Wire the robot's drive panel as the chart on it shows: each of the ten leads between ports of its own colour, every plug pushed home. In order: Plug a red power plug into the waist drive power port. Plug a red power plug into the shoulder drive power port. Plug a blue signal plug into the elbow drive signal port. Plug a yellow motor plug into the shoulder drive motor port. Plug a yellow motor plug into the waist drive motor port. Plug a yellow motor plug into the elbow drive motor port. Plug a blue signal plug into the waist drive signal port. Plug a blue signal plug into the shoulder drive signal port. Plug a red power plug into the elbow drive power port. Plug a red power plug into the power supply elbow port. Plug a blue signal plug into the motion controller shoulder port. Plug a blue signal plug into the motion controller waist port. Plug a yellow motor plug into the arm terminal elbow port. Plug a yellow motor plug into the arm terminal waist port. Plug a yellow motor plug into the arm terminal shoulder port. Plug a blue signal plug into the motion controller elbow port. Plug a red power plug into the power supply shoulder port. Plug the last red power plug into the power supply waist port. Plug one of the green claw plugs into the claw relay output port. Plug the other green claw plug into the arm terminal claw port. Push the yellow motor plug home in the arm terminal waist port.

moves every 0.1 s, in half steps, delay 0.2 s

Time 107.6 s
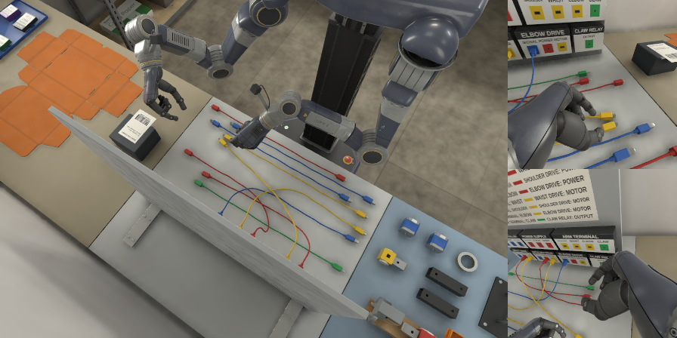C567 R435700384563570466452501413012t515527624i515566626m506543574r490541566l479540559e458722450 L475748386449580532553500585012t515472624i515434625m507456574r490460566l479461560e586735368

R470478538488482525500e477470539
R484488521495490515500e488482521
Re495494505
R504498499
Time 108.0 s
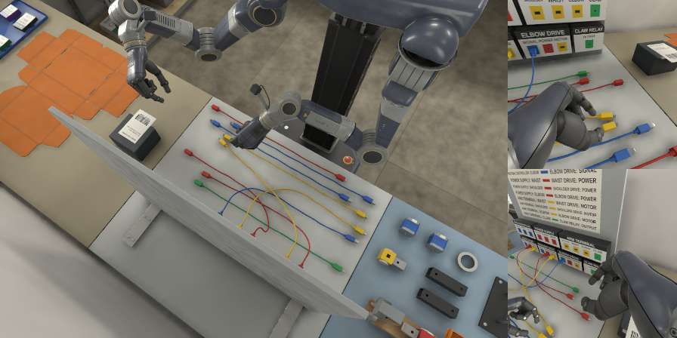C567 R426695394553579468468483407012t515527624i515566626m506543574r490541566l479540559e452716459 L475748386449580532553500584012t515472624i515434625m507456574r490460566l479461560e586736368

hold
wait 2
L504498499
R506498499 L506498497
hold
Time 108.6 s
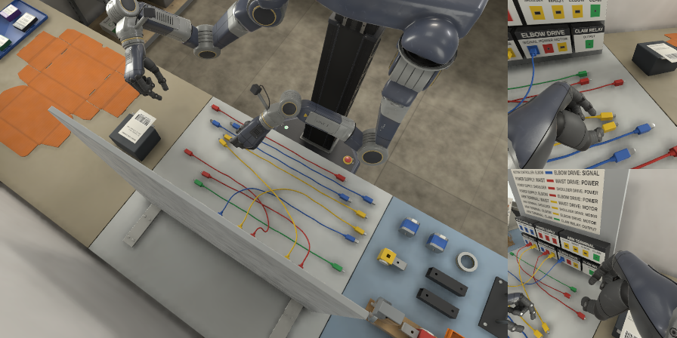C567 R426695394553579468469483406012t515527624i515566626m506543574r490541566l479540559e452716459 L476748386449580532553500584012t515472624i515434625m507456574r490460566l479461560e586736368

hold
hold
L495516507
L486532511
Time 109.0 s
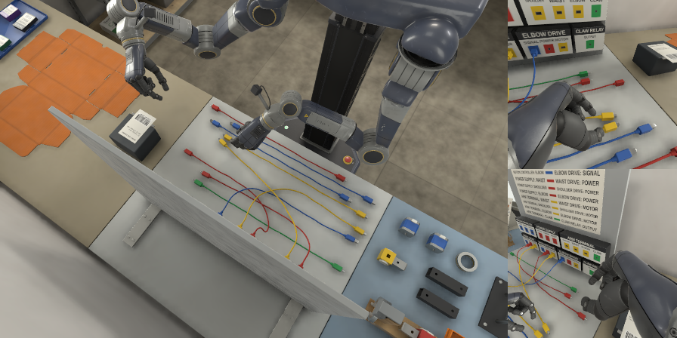C567 R426695394553579468469483406012t515527624i515566626m506543574r490541566l479540559e452716459 L476748386449580532553500584012t515472624i515434625m507456574r490460566l479461560e587736369

L484536511
L485532509
L489526508
L493520507
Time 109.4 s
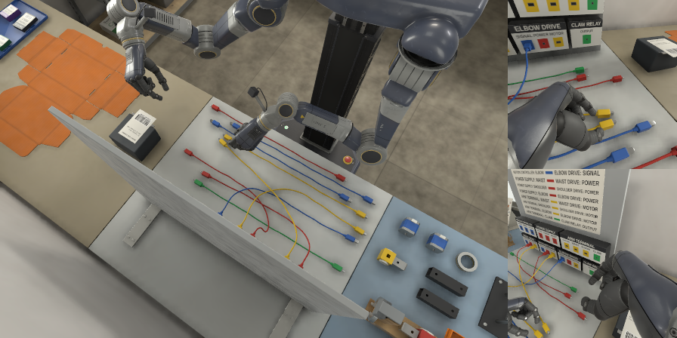C567 R426695394553579468469483406012t515527624i515566626m506543574r490541566l479540559e452716459 L473755388449580532554500584012t515472624i515434625m507456574r490460566l479461560e585736368

L495514505
L496510503
L500506502
hold
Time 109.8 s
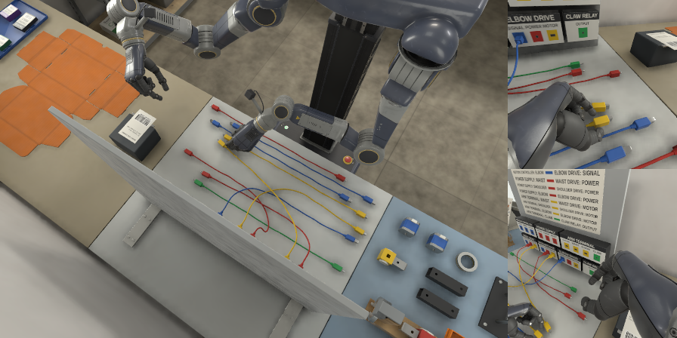C567 R426695394553579468469483406012t515527624i515566626m506543574r490541566l479540559e452716459 L470759389449580532554500584012t515472624i515434625m507456574r490460566l479461560e583735368

hold
Lt500497500i500504500
Lt500496500
Li500505500
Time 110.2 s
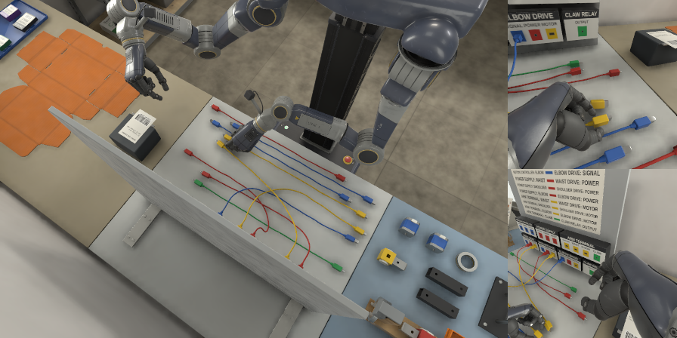C567 R426695394553579468469483406012t515527624i515566626m506543574r490541566l479540559e452716459 L470760389449580532553500585012t515472624i515434625m507456574r490460566l479461560e583735368

Lt499496500i500505500
Lt499496500i500505500
Li501505500
Lt500498499i501503499
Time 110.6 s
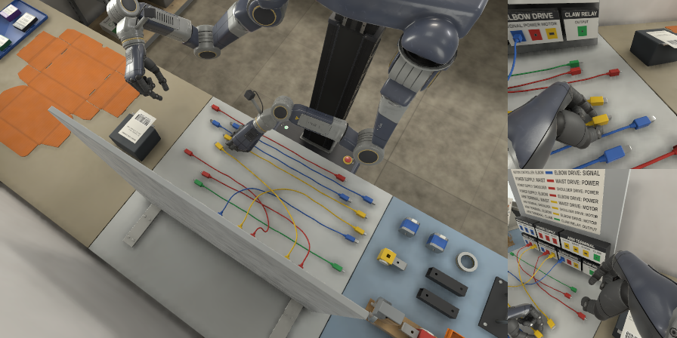C567 R426695394553579468469483406012t515527624i515566626m506543574r490541566l479540559e452716459 L470760389449580532554500584004t515467624i516440626m507456574r490460566l479461560e583735368

Lt501491497i502509496m500500498r500500498l500500498
Lt501485495i502514494m500500497r500500497
Lt501491497i501508497m500500497l501500497
L502498500t500493498i500506498m500500497r500500497
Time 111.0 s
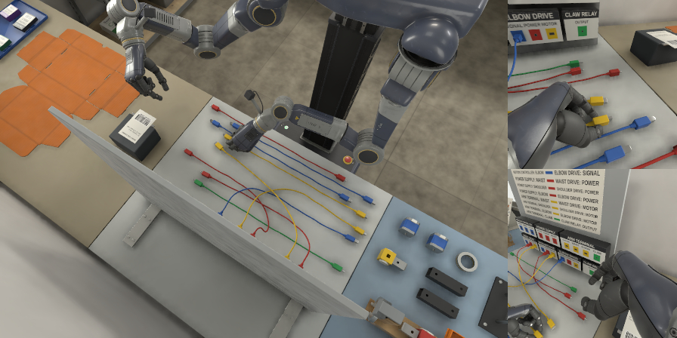C567 R426695394553579468469483406012t515527624i515566626m506543574r490541566l479540559e452716459 L470760389449580532553500585003t516467624i516442625m507456573r490460565l479461559e583735368

L502492500m500500497r500500497l501499497
L502486500i501506498m500500497
L502474502m500500497r500500497l500500498
L502464502t501493498m500500497l500500498
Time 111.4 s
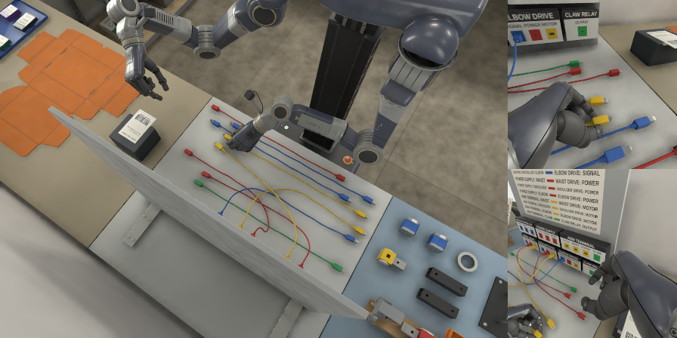C567 R426695394553579468469483406012t515527624i515566626m506543574r490541566l479540559e452716459 L470759389449580532553500585003t515467624i516442625m507456569r490460561l479460555e583735368

L502474502
L502490500m500500497r500499498l500499498
hold
hold
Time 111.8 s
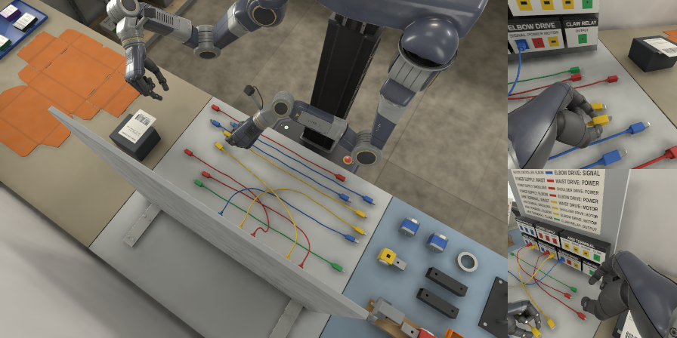C567 R426695394553579468469483406012t515527624i515566626m506543574r490541566l479540559e452716459 L470754389449580532554500584003t515467624i516442625m507456566r490460558l479460553e581735367

L498470488513492504500m500499499r500498499l500499499e492494487
L495442474525484505500
L491444461534478506500t501492498i501507498
L485460452538472509500t501493498
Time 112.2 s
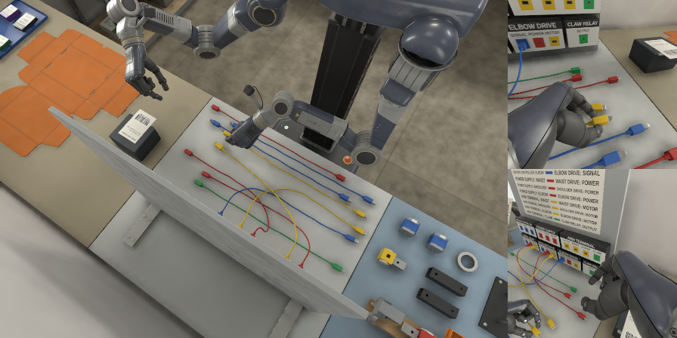C567 R426695394553579468469483406012t515527624i515566626m506543574r490541566l479540559e452716459 L470749387446577535550495587003t515467624i516442625m507455564r490458557l478459552e580734365

L484470444540470509500
L485474442542470508500t501493498
L485474444542470508500
L484476444542470508500
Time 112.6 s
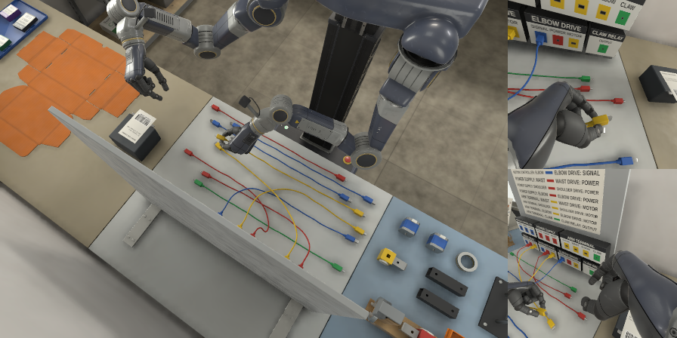C567 R426695394553579468469483406012t515527624i515566626m506543574r490541566l479540559e452716459 L465739375432559544529467590003t515466624i516442625m507455564r490457557l478458551e579733364

L484476446541470511500e489492486
L484478448541470511500
L487484452542470508500
L490494457542470508500
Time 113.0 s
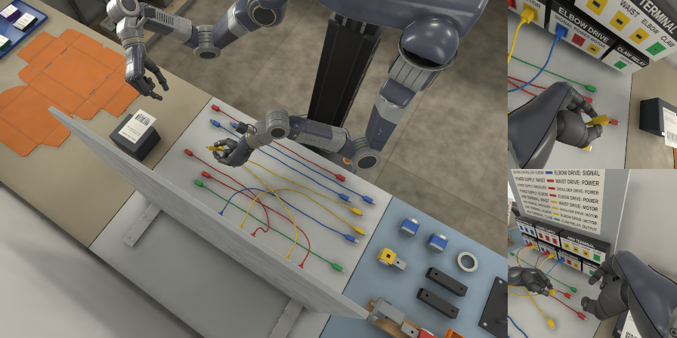C567 R426695394553579468469483406012t515527624i515566626m506543574r490541566l479540559e452716459 L461734364420542543515444582003t515466624i516442625m507455564r490457557l478458551e576732361

L495506464540470509500t501492498i501508498
L499516472540470509500t501494498i501507498
L502520475542470508500
L502522475542470508500
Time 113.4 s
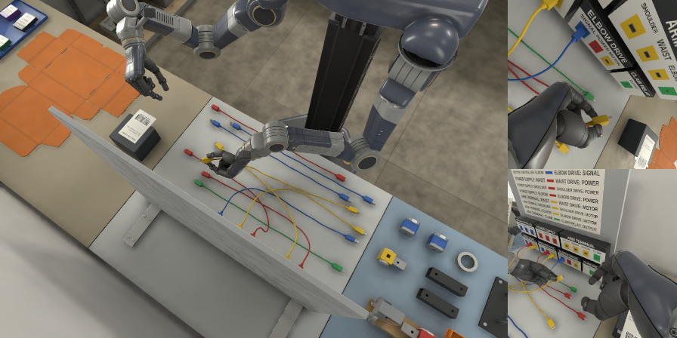C567 R426695394553579468469483406012t515527624i515566626m506543574r490541566l479540559e452716459 L458733354409523533502421561003t515466624i516441625m507455564r490457557l478458551e576732363

L500520476543470510500
L498518476541470511500
L500516476540470509500
L497514474540472507500
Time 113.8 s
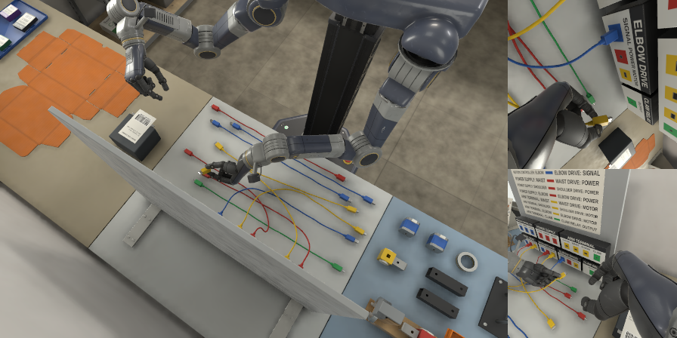C567 R426695394553579468469483406012t515527624i515566626m506543574r490541566l479540559e452716459 L457737348402508516498405532003t515467624i516442625m507455564r490457557l478458551e578734367

L490518465536476508500
L482520457528480507500
L479520455517486503500
L479518461508494501500t500493498i501508497
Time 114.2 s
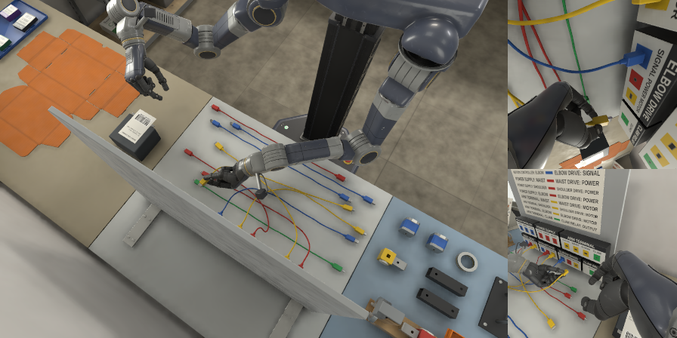C567 R426695394553579468469483406012t515527624i515566626m506543574r490541566l479540559e452716459 L455741340400500497500400503003t515467624i516442625m507455564r490457557l478458551e576733367

L484514470502498502500i501507498e485488476
L490508479
L496502489500500500500
hold
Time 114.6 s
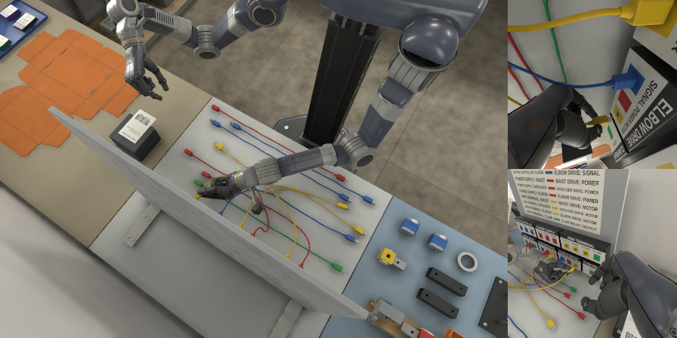C567 R426695394553579468469483406012t515527624i515566626m506543574r490541566l479540559e452716459 L450745332400499492501400497003t515466624i516442625m507455564r490457557l478458551e572731362

hold
L502498502502498498500
L502498500504498497500
L502498498504498497500
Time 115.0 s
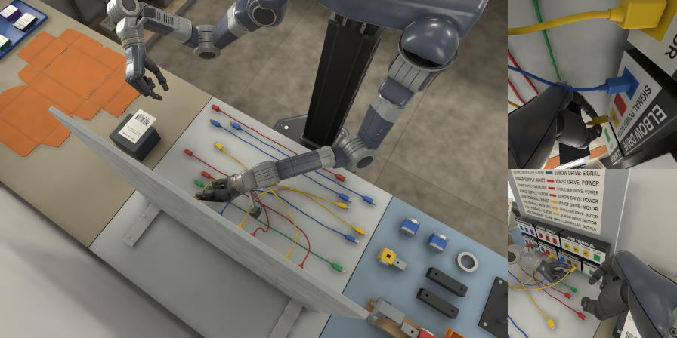C567 R426695394553579468469483406012t515527624i515566626m506543574r490541566l479540559e452716459 L450746331400500492500400497003t515466624i516442625m507455564r490457557l478458551e572731362

L502498498502498498500
L500498500502498498500
L500498500502498498500
L502498500502498498500
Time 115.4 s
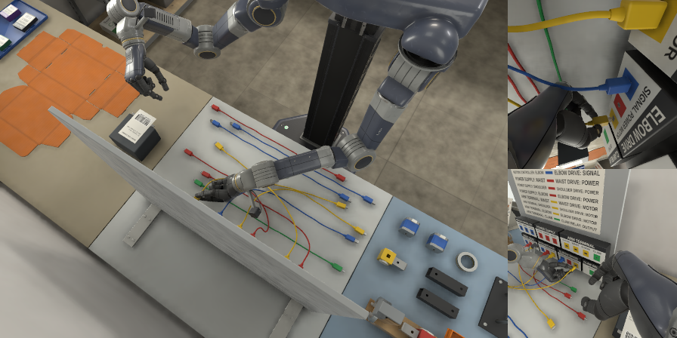C567 R426695394553579468469483406012t515527624i515566626m506543574r490541566l479540559e452716459 L450746331400502490498400495003t515466624i516442625m507455564r490457557l478458551e571730361

L502498500504498497500
L500498498
L499498496
L499496494
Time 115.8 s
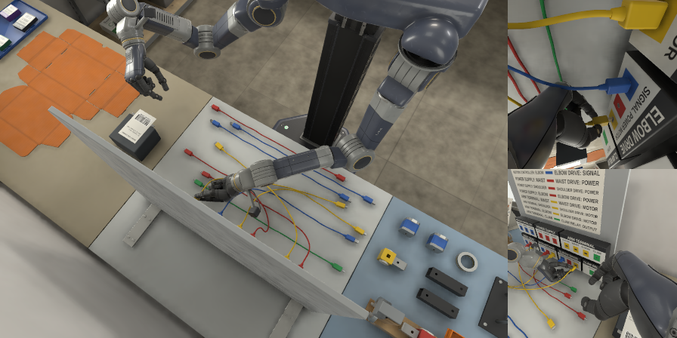C567 R426695394553579468469483406012t515527624i515566626m506543574r490541566l479540559e452716459 L449746330401504489496400493003t515466624i516442625m507455564r490457557l478458551e570730361

L499494494
Li502508497
Lt502491498i502510497
Lt502489497i502512496m500500499r499499499
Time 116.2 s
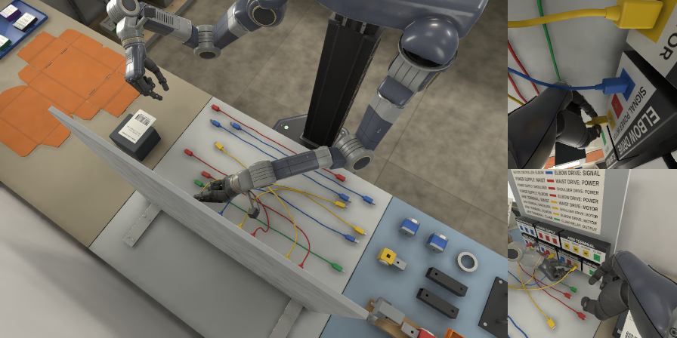C567 R426695394553579468469483406012t515527624i515566626m506543574r490541566l479540559e452716459 L449745329401504489496400493003t514466623i516441625m507455564r490457557l478458551e569729360

Lt503488496i502513495
Lt503486496i502515494
Lt503485495i502516494
L500496498t504478492i504523490
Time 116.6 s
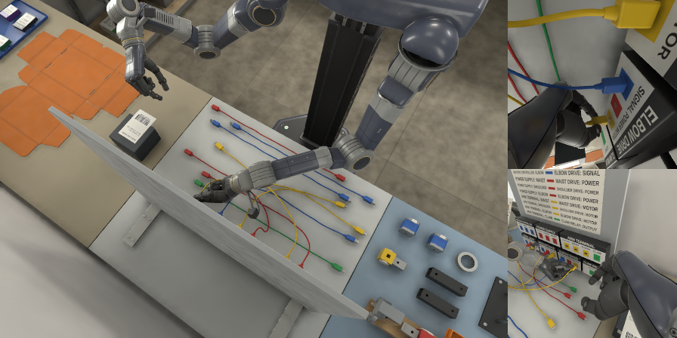C567 R426695394553579468469483406012t515527624i515566626m506543574r490541566l479540559e452716459 L449745329401505489496400493002t514465623i516442625m507455563r489457556l478458551e569729360

L497494494t505469485i506531483
L496492491t506468485i507532483
L496492489t506469485i507533482
L494490487
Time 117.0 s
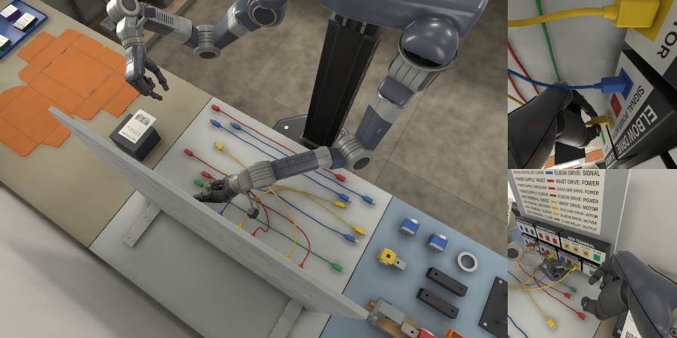C567 R426695394553579468469483406012t515527624i515566626m506543574r490541566l479540559e452716459 L448745329401505489496400493001t513464623i516442625m507455563r489457556l478458551e568729360

L493488483
R502500500 L491488483
L490486481
L490486479
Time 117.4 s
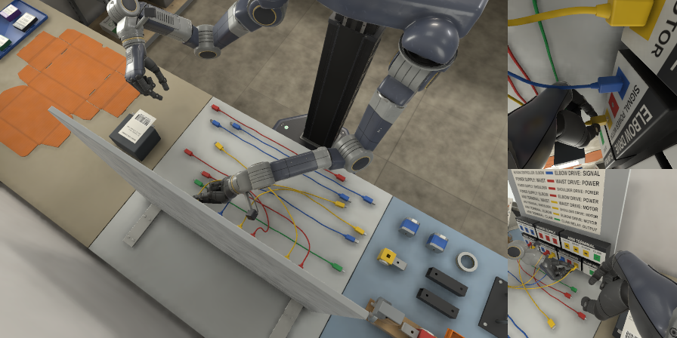C567 R426695394553579468469483407012t515527624i515566626m506543574r490541566l479540559e452716459 L448745328401506490495400492000t512463623i516441625m507455563r489457556l478458551e568728359

L492486481
hold
hold
L497492492
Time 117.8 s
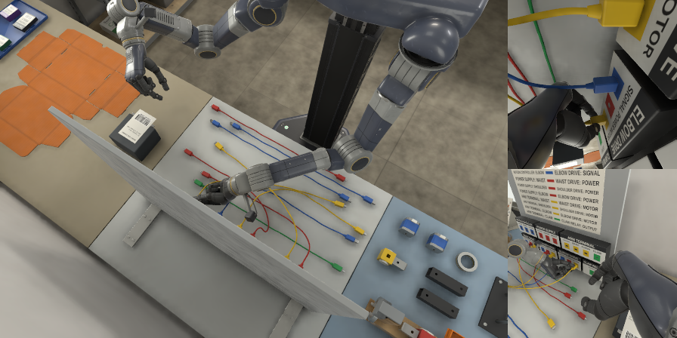C567 R426695394553579468469483406012t515527624i515566626m506543574r490541566l479540559e452716459 L448745327401506490495400492000t513463623i516441625m507455563r489457556l478458551e567727358

L500498498t505477490i505527488
L502502502t501492497i501510497
L502502502t499500500i500499500
Lt500501500i500498500
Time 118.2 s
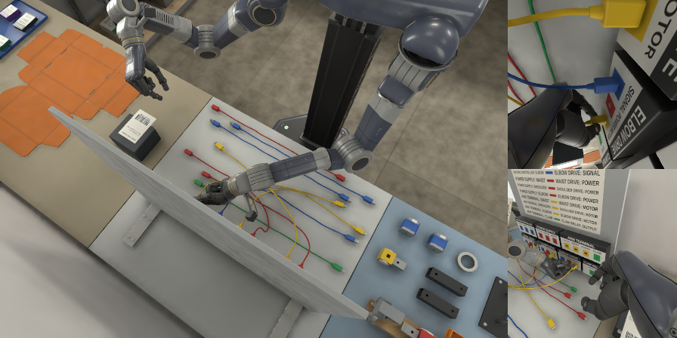C567 R426695394553579468469483406012t515527624i515566626m506543574r490541566l479540559e452716459 L448745328401505489496400492000t513464623i516441625m507455563r489457556l478458551e568728359

R508500499 L502500502t500502500i500496500
R531508482500502500500e515510514 L505500503t500503500i499496500
R560518462502504498500e528524511 L511498502t501505500i499495500m500502503r500502503l501502502
R584526448502504498500e541538490 L527488505t502506501m500503505r500501503l501503503
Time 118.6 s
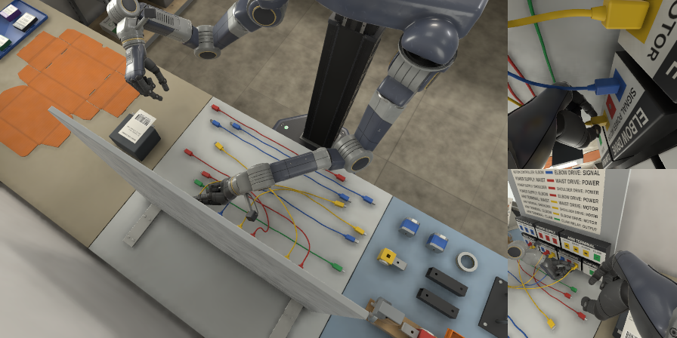C567 R427696393552579468468483407012t515527624i515566626m506543574r490541566l479540559e454717460 L448745328401504489496400493006t513467623i516438626m507455563r489457556l478458551e568728360

R597532439504506499500 L549476509498500500500t502503501m499500506r500502506l500502505
R599532439504506499500 L574464513496502501500m499500504r500501504l500501504
R599532439502506500500 L594454511494504499500r500500502
R599532439504506497500 L609458498484512499500i500501500m500500502r500500502l501500502
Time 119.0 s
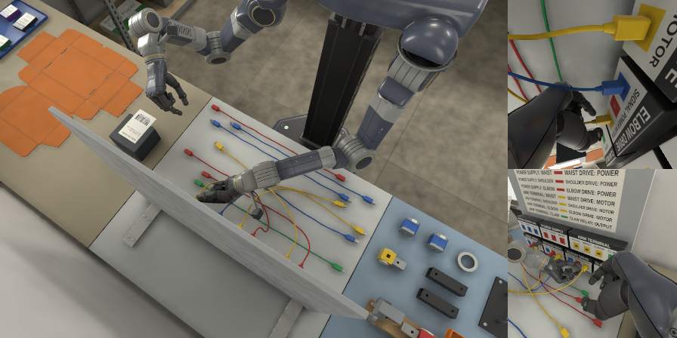C567 R446702381552579468465486407012t515527624i515566626m506543574r490541566l479540559e464726456 L455742329401504489496400494012t514472624i515434626m506457568r490459561l478461555e575732363

R599532439504506497500 L617466482471520499500m500500502l501500502
R598534437504506499500 L614474467463526499500m500500502r500500502
R598534437504506499500 L608480458457530498500m500500502r500500502l500500502
R596532437502508498500 L604480456455532496500m500500502
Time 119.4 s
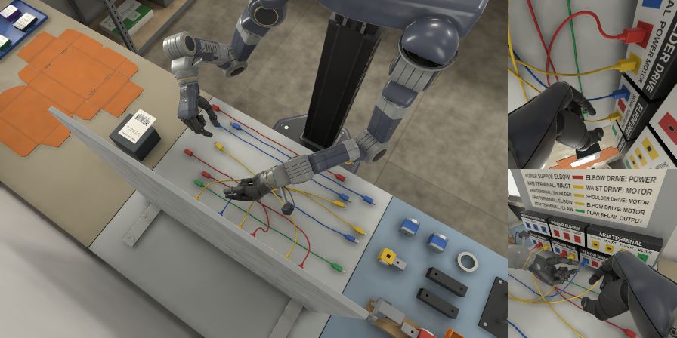C567 R468710367552579468460489409012t515527624i515566626m506543574r490541566l479540559e477733450 L480734328400505499495401510012t514472624i515434626m506457570r490459564l479461558e588737373

R597532439502508500500 L603476454455532496500m500500502
R599534439504506499500 L603470454455532498500m500500502r500501501
R597534439504506499500 L602466457455532498500m500499502
R597534439502508500500 L602464457455532496500
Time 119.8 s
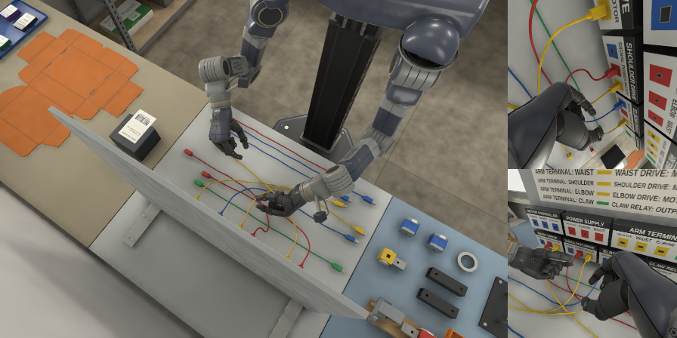C567 R489718353551579468456492411012t515527624i515566626m506543574r490541566l479540559e486736445 L503729319403511520499410543011t514472624i515434626m506457573r490459565l478461560e592738377

R597534441502508498500e484496470 L602462457457532496500e517492462
R600534449504506497500e479492461 L602462457457532496500
R604534458504506499500e487492454 L602462457455532498500
R610532480502506500500e501496459 L600460459455532498500
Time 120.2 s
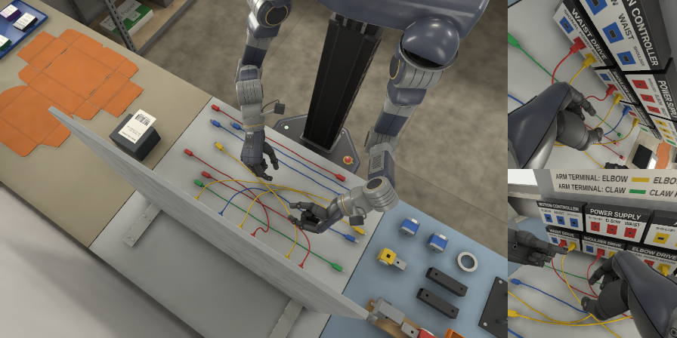C567 R511725340551580467451496413012t515527624i515566626m506543574r490541566l479540559e484736438 L526722310410523537510429570012t514472624i515434626m506457574r490460566l478461560e595736370

R614528501502506498500e510498466 L601458461457532496500
R615528515502506498500e516498465 L601458461457532496500
R612532520502506500500 L601460461455532498500
R595542517502504500500 L601460461455532498500e555462447
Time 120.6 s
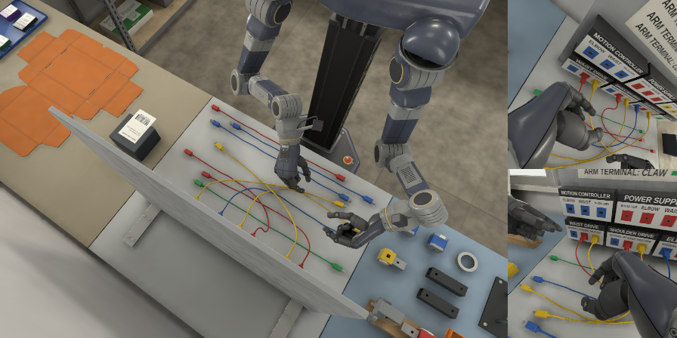C567 R536732336551580467448498415012t515527624i515566626m506543574r490541566l479540559e486735429 L549714301421540547528456585012t514472624i515434626m506457574r490460566l478461560e602731357

R578552512502502498500 L599458461455530496500e583452456
R550554509 L597460464455530496500e599444465
R527548505 L599460465457532496500e603434475
R511526502 L599460465457530498500e600424481
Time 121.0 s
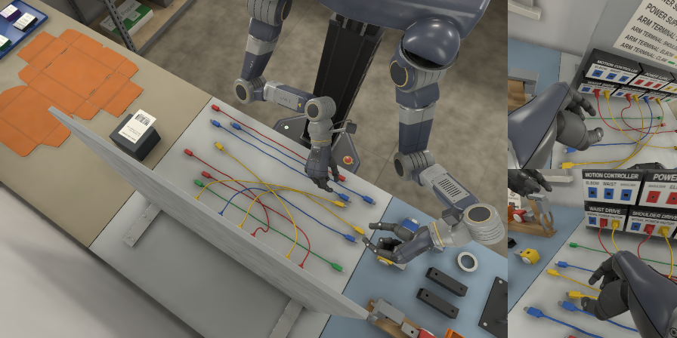C567 R557744339550580467446500416012t515527624i515566626m506543574r490541566l479540559e490735426 L575705290436561547551488585012t514472624i515434626m506457574r490460566l478461560e619721347

R502508502500500500500 L595462466457528498500e589420488
R498500502 L584466472461526497500e565428488
L567472477469522498500e545440490
L537484489484512499500e525464493
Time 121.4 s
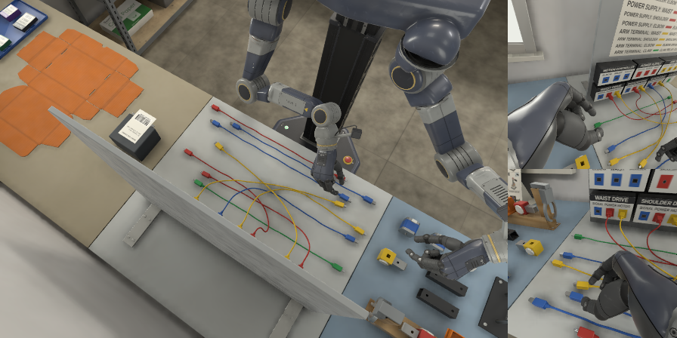C567 R559748339550580467446500416012t515527624i515566626m506543574r490541566l479540559e491735427 L594698283446574539567510574012t514472624i515434626m506457574r490460566l478461560e638704344

L510494498
hold
hold
hold
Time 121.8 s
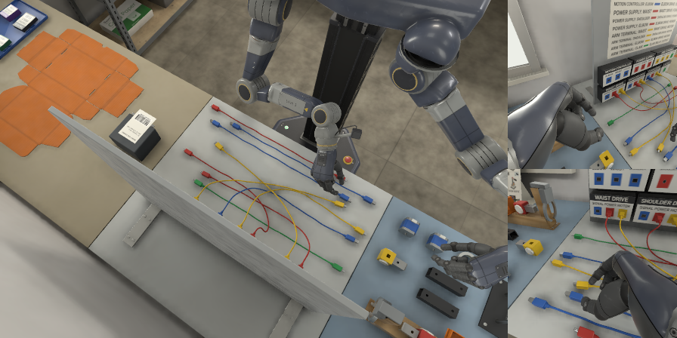C567 R558748339550580467446500416012t515527624i515566626m506543574r490541566l479540559e491735427 L601696280449579536573517567012t514472624i515434626m506457574r490460566l478461560e641700343

hold
R498500502 L499498504
R496500503 L497498505
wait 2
R498498502
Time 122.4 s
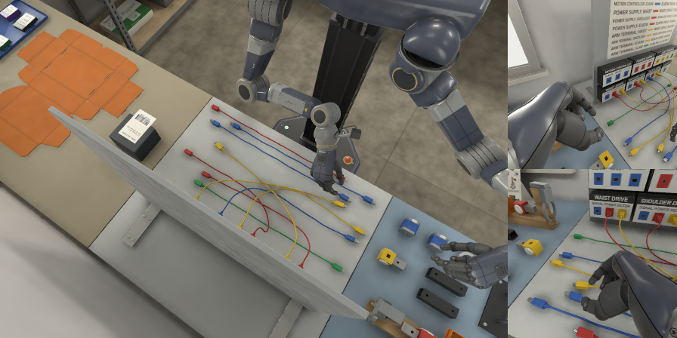C567 R558748339550580467446500416012t515527624i515566626m506543574r490541566l479540559e491735427 L601696281449578535573517567012t514472624i515434626m506457574r490460566l478461560e641700343

hold
R502508500
R509526496
R515536493500502500500
R517534493
R513528494
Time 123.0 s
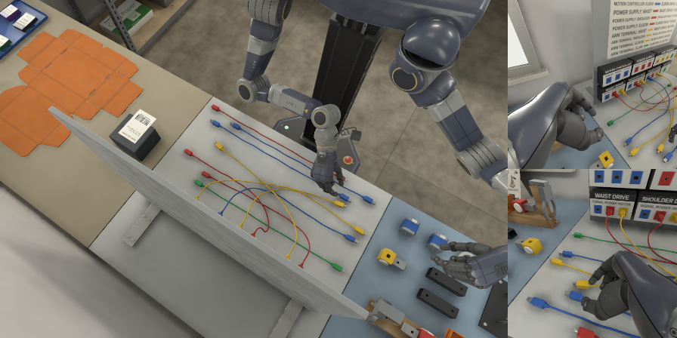C567 R560752339550580467445500416012t515527624i515566626m506543574r490541566l479540559e491735426 L601696281449578536573517567012t514472624i515434626m506457574r490460566l478461560e641700343

R509522496
R506518499
R504512499
R502508502
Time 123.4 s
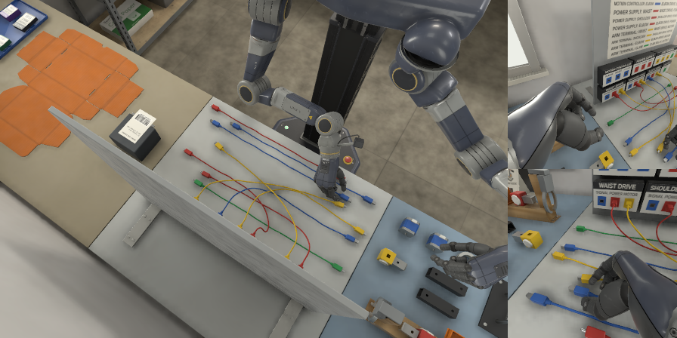C567 R563758337550580467445500417012t515527624i515566625m506543574r490541566l479540559e492735425 L601696280449578536573517567012t514472624i515434626m506457574r490460566l478461560e641700343

hold
R500500502
Rt500504500i500496500
Ri500495500
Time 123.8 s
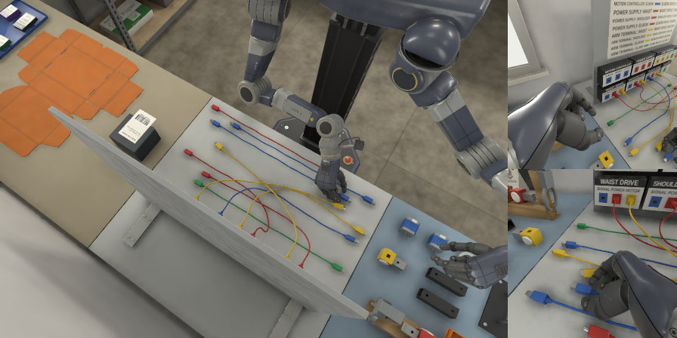C567 R563760337550580467445500417012t515527624i515566625m506543574r490541566l479540559e492735425 L601696281449578536573517567012t514472624i515434626m506457574r490460566l478461560e641700343

Rt500504500i500495500
Rt500504500i500494500
Rt500504500i500494500
Rt500504500i501494500
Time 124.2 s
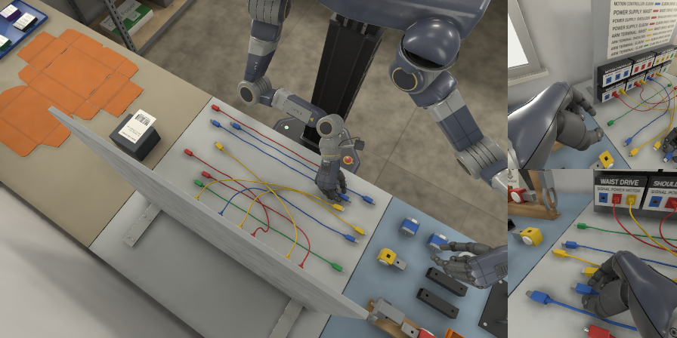C567 R563760337550580467445500417006t515531624i515561626m506543574r490541566l479540559e492735425 L601696281449578536573517567012t514472624i515434626m506457574r490460566l478461560e641700343

Rt501503499i501496498
Rt501509497i502490496m500500498r500500498l500500499
Rt502516494i503484493m500500497r500500497l500500497
Rt502517494i503484494m500500497
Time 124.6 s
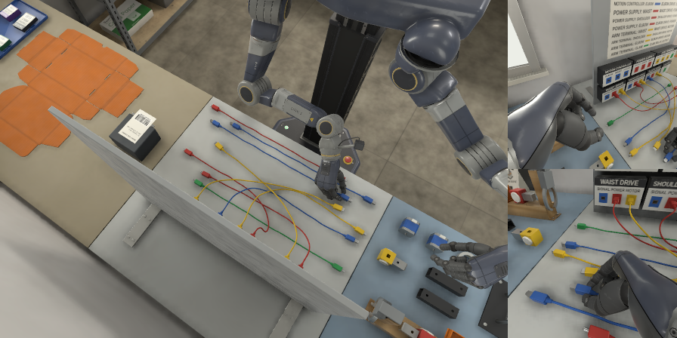C567 R563760337550580467445500417003t515533625i516558626m506543574r490541566l479540559e492735425 L601696281449578536573517567012t514472624i515434626m506457574r490460566l478461560e641700343

Ri502484494m500500497r500500497
R500492502i502483494m500500497r500500497l501501498
R500484502m500500497l501501498
R498472502m500500497r500500497l501501498
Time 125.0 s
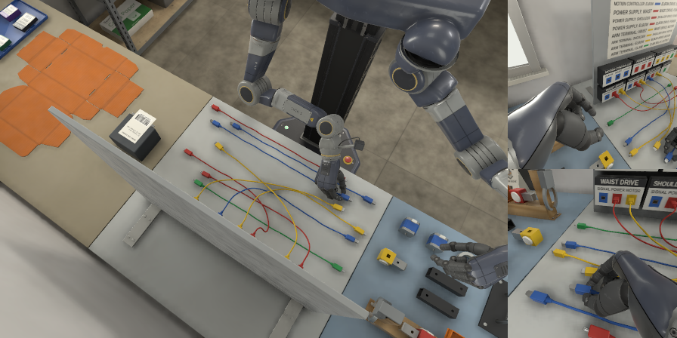C567 R563760337550580467445500417001t515534624i516558625m506544570r490540562l479540556e492735424 L601696281449578536573517567012t514472624i515434626m506457574r490460566l478461560e641700343

R498464502m500500497l500500498
R500476502m500500497r500501497l500500498e493494485
Re494496491
R498498502m500500497r500501498l500501498
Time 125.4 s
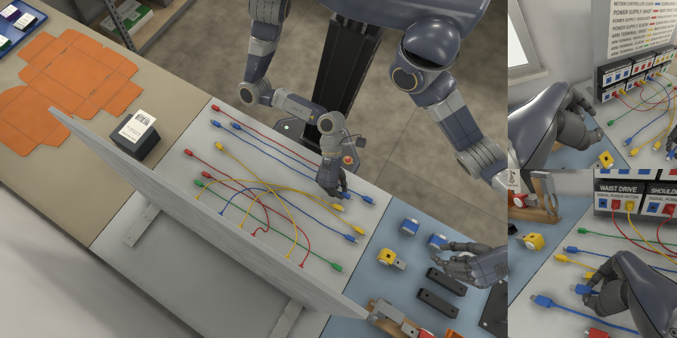C567 R563754337550580467445500417002t515534624i516557626m506544567r490540559l479541553e492734422 L601696281449578536573517567012t514472624i515434626m506457574r490460566l478461560e641700343

hold
hold
R492470489502508487500m500501499r499501499
R483442477505518475500
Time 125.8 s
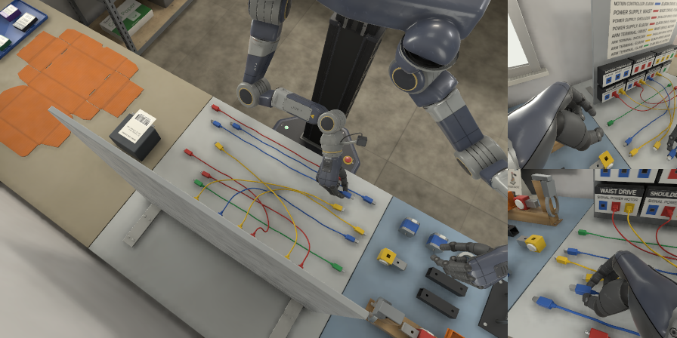C567 R563753337550580467445500417002t515534624i516557626m506544564r490541557l478542551e491734422 L601696281449578536573517567012t514472624i515434626m506457574r490460566l478461560e641700343

R477442462508524466500
R472456448509528462500
R467466441509530460500e496486466
R467472441509530460500e494486469
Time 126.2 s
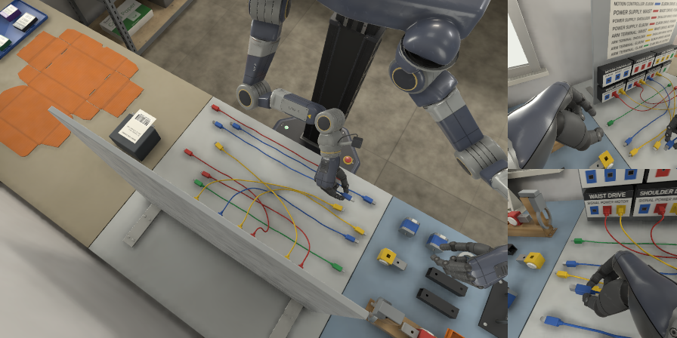C567 R560743329560570462435516426002t515534624i516557626m506545563r490542556l478542551e491732416 L601696281449578536573517567012t514472624i515434626m506457574r490460566l478461560e641700343

R467472441508532458500e498486470
R469472443508532458500
R469472443509530460500
R469474443509530460500
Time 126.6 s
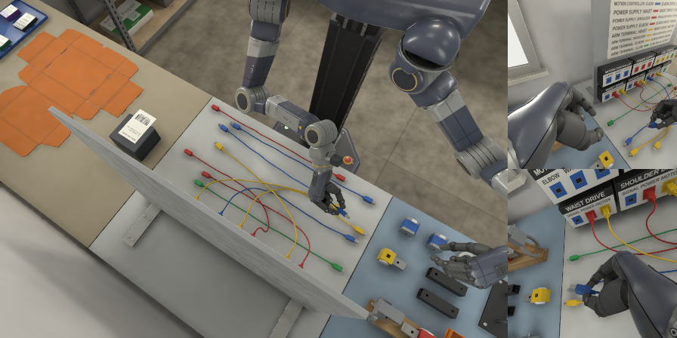C567 R553736315570553451429543445002t515534624i516557626m506545563r490542556l478542551e491729409 L601696280449578536573517567012t514472624i515434626m506457574r490460566l478461560e641700343

R472484450511530459500
R478494459510532457500
R488506468508532458500
R492516477509530460500
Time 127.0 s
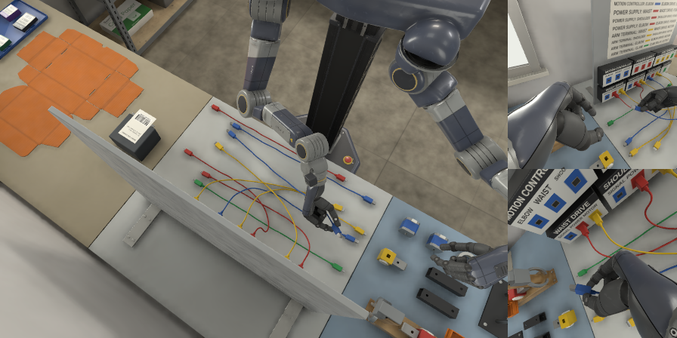C567 R547731302571534438436569466002t515534624i516557626m506545563r490542556l478542551e493727404 L601696280449579535573517567012t514472624i515434626m506457574r490460566l478461560e641700343

R494522481509530460500
R494522481509532460500
R496522480511532459500
R498520480511530459500
